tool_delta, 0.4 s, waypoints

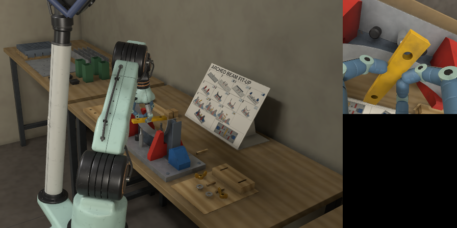R -86 704 1551, 7 100 5, -43 -1 90, 17, tips 0 -26 133, 4 9 130, -8 9 129. Base. Camera 1706, 1 40 92, 100 -4 0

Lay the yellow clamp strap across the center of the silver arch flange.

R489506521497498480485t500526480i498479490m502481490 B500500500
